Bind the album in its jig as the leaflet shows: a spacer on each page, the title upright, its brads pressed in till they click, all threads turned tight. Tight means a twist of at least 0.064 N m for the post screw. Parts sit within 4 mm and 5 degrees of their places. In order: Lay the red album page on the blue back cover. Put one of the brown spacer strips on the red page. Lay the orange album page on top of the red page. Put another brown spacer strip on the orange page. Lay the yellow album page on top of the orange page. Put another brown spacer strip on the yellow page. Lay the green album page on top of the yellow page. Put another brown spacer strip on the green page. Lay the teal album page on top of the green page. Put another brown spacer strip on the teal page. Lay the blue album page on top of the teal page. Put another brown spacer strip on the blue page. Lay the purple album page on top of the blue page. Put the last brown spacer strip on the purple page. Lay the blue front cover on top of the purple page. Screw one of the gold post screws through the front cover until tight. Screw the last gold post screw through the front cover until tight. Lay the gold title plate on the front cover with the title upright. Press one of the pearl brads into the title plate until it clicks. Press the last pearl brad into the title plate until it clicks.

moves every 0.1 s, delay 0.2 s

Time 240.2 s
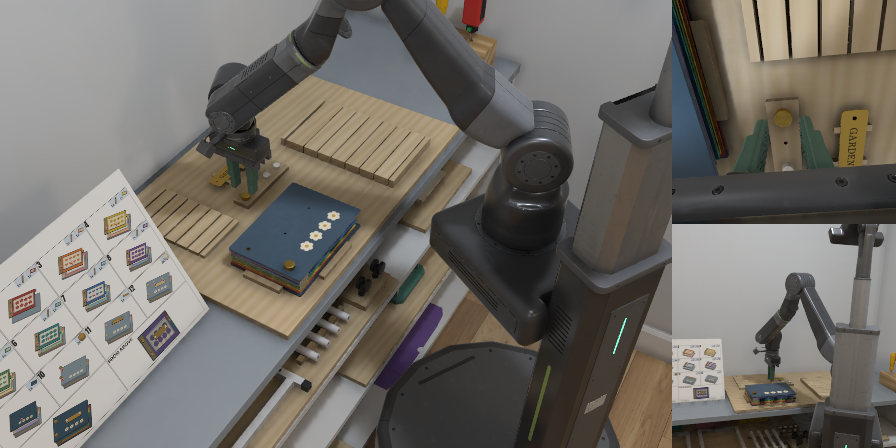C544 R456776565500600500415500552030e512647542

R502505500
R502511500
R502513499
R501511499
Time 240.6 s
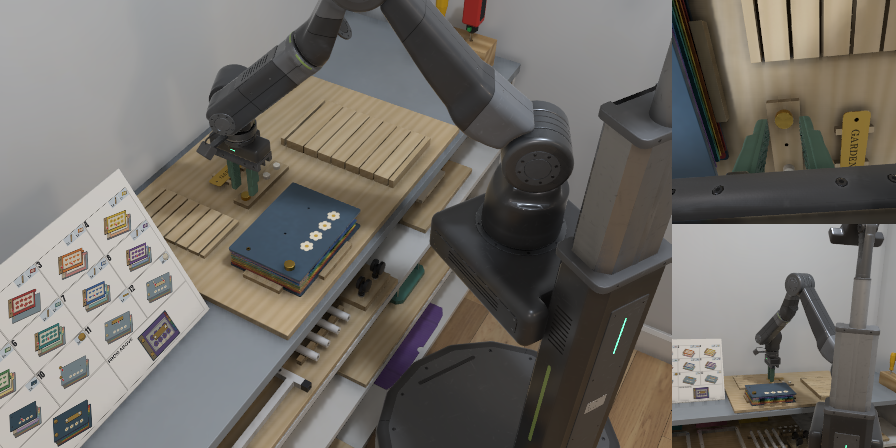C544 R456778565500600500415500552030e510648543

R501506500
hold
hold
R501500500500500500495
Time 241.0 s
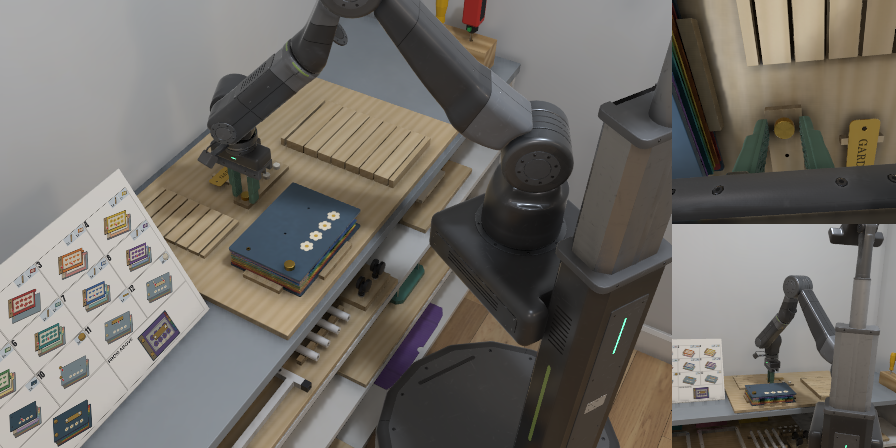C544 R456781565500600500415500552030e509650543

hold
hold
hold
hold
R501499499500500501495
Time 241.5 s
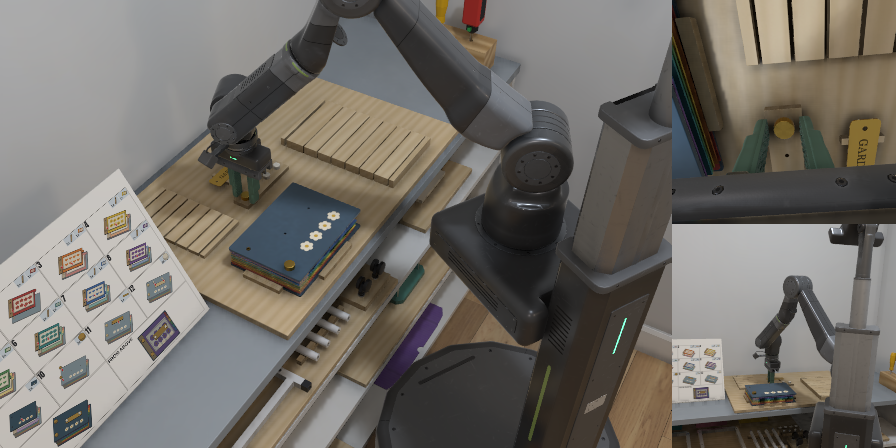C544 R456781565501600500415500552025e509650543

hold
R501499500500500500495
hold
hold
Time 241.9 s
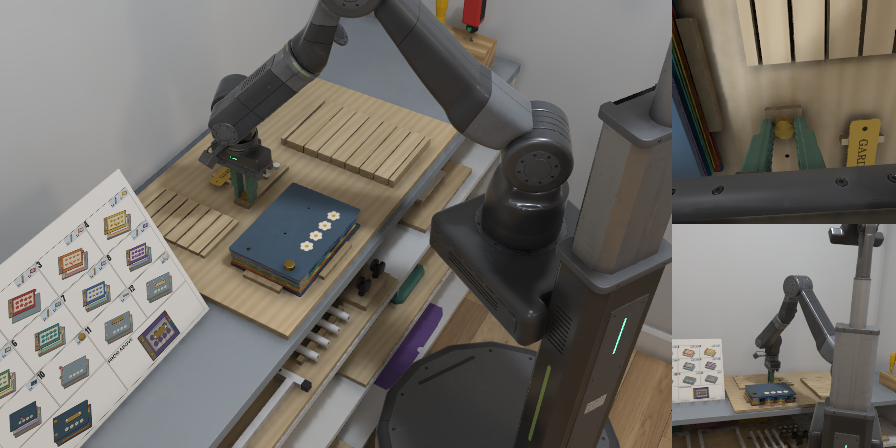C544 R456781565500600500415500552019e509650543

hold
R502499500500500500495
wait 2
R501492499500498500500
R501485497500494500500
R502476492500483500500
